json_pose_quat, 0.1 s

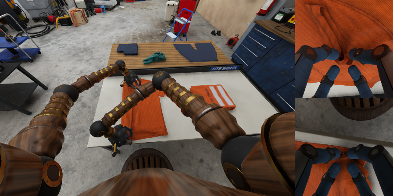R 288 120 46, 1 -38 -92, 69 67 -27, 26, tips 0 -23 179, 22 0 179, 0 22 179, -23 0 179. L 792 46 49, 1 -38 -92, -2 92 -38, 33, tips 0 26 179, 26 0 179, 0 -26 179, -26 0 179. Base. Head -5 55. Camera 110 -2 806, 57 -5 -82, -9 -100 0
{"right": {"position": [0.288, 0.120, 0.046], "rotation": [0.076, 0.367, 0.910, -0.180], "gripper": 0.026, "thumb": [0.000, -0.023, 0.179], "index": [0.022, 0.000, 0.179], "middle": [0.000, 0.022, 0.179], "ring": [-0.023, 0.000, 0.179]}, "left": {"position": [0.792, 0.046, 0.049], "rotation": [0.001, -0.010, 0.981, -0.195], "gripper": 0.033, "thumb": [0.000, 0.026, 0.179], "index": [0.026, 0.000, 0.179], "middle": [0.000, -0.026, 0.179], "ring": [-0.026, 0.000, 0.179]}, "base": [0.000, 0.000, 0.000], "head": [-0.087, 0.958]}

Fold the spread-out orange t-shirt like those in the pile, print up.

{"right": {"position": [0.290, 0.121, 0.063], "rotation": [0.062, 0.369, 0.915, -0.153], "gripper": 0.040, "thumb": [0.000, -0.029, 0.179], "index": [0.030, 0.000, 0.179], "middle": [0.000, 0.030, 0.178], "ring": [-0.030, 0.000, 0.179]}, "left": {"position": [0.792, 0.048, 0.063], "rotation": [-0.001, -0.010, 0.986, -0.165], "gripper": 0.040, "thumb": [0.000, 0.030, 0.179], "index": [0.030, 0.000, 0.179], "middle": [0.000, -0.030, 0.179], "ring": [-0.030, 0.000, 0.179]}, "head": [-0.089, 0.959]}
